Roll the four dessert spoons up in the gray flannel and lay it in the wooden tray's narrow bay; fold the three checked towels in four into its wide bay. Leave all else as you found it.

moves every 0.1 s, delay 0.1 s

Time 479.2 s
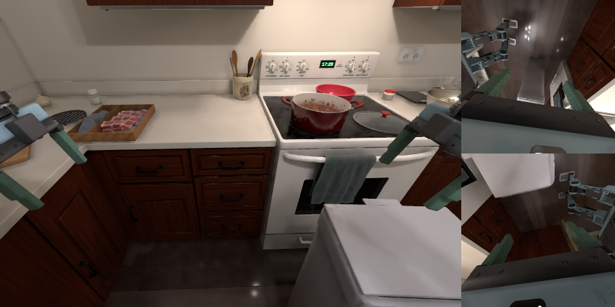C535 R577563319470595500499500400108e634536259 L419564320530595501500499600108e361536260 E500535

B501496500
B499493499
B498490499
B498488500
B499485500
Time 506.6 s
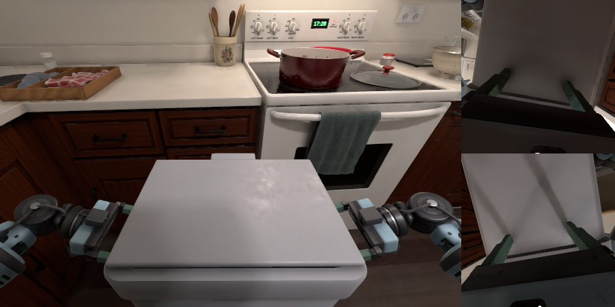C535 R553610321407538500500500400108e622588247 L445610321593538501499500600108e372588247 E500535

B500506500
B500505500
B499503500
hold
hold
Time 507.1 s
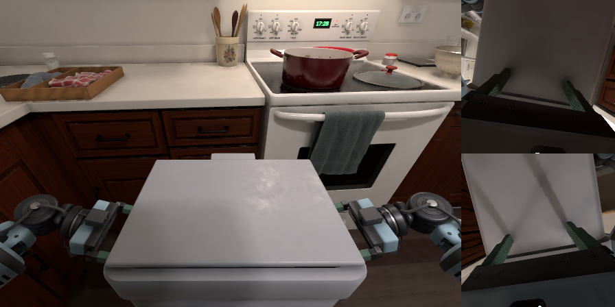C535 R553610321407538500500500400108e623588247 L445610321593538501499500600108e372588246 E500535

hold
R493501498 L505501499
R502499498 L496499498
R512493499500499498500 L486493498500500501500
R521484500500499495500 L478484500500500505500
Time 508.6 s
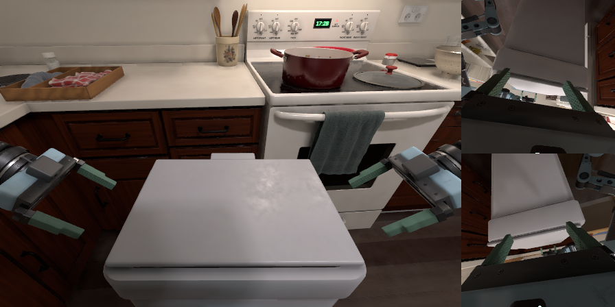C535 R565577317429570500500499400108e632566250 L432577316571570500500501600108e363565250 E500535

R501474474500499485500 L496473476500500515500
R501474474500499485500 L496474475500501515500
R502474474500500485500 L496474475500501515500
R502473473500500485500 L496473475500500515500
R501473473500500485500e499474508 L496473474500500515500e501474506
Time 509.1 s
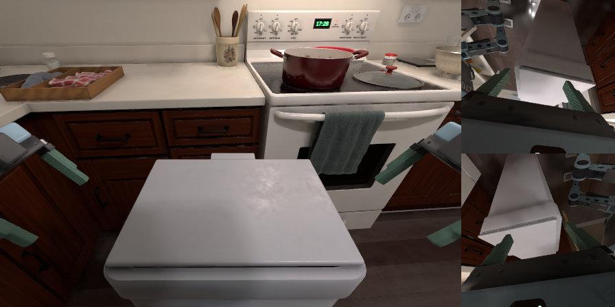C535 R566560302454589500500500400108e633553253 L429560302546589500500500600108e363553254 E500535

R501474475500500486500e499468505 L496474475500501514500e500470504
R502478479499500489500e499472503 L496478480500500511500e501472502
R501485486499499492500e498479502 L498485486500500508500e501480502
R500493493 L499492493e501490501
R500498498500500499500 L500498499499500501500e500496500
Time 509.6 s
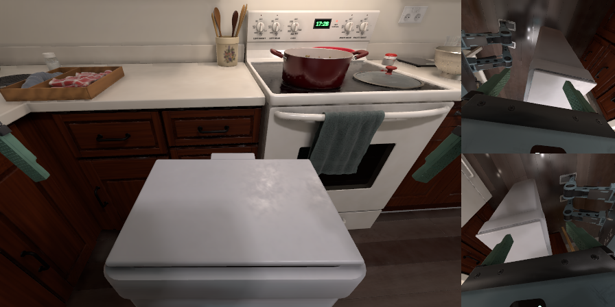C535 R567549291474596500500500400108e632541255 L428549291526596500500500600108e363541255 E500535

R500500500
L500500500
hold
hold
hold
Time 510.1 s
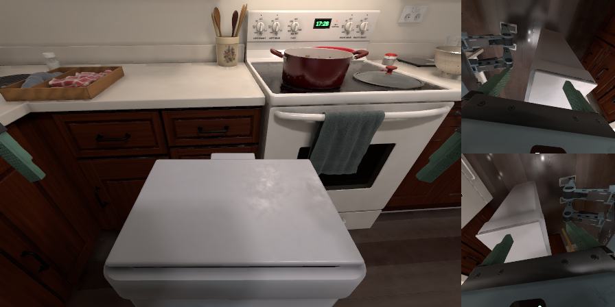C535 R567548290474597500500500400108e632541255 L428549291526597499500501600108e363540255 E500535

hold
hold
hold
hold
hold
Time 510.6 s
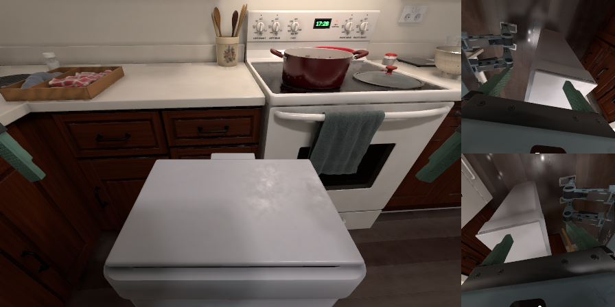C535 R567548290474596500500500400108e632541255 L428549291526596499500501600108e363541255 E500535

done
